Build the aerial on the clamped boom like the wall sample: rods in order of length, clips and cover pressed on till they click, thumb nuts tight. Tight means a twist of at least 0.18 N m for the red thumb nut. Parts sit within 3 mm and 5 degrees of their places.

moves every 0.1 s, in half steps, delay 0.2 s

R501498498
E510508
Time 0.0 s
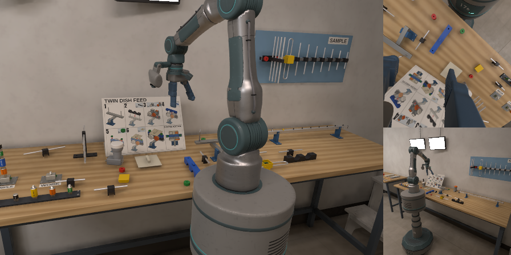C520 R490591557501600499424500435090e540487487

E535527
E569552
E598574
E612584
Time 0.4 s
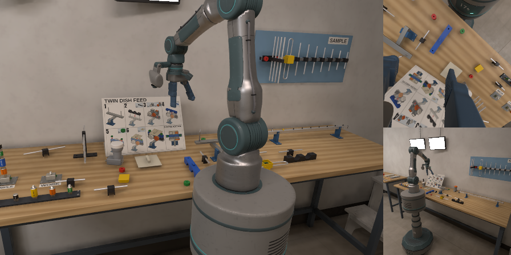C520 R490591557501600499424500435090e540487487

E606580
E582562
hold
hold
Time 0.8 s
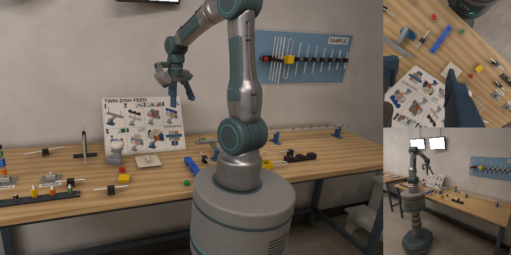C520 R490591557501600499424500435090e540487487

hold
hold
hold
hold
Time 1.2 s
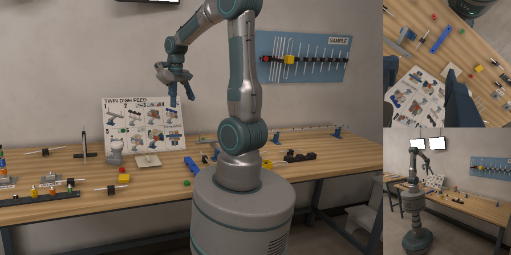C520 R490591557501600499424500435090e540487487

hold
E496498
E482493
E458483
E429472
E400460
E375450
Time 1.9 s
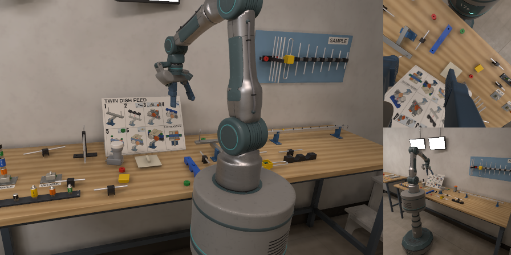C520 R490591557501600499424500435090e540487487

E355442
E341436
E333433
E333433
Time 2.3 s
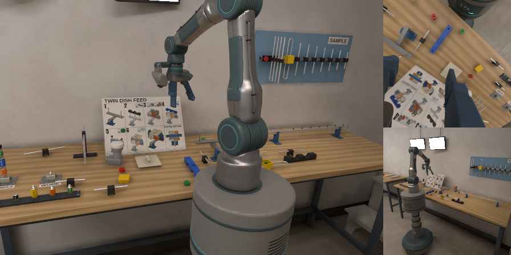C520 R490591557501600499424500435090e540487487

E340436
E353442
E373449
E399459
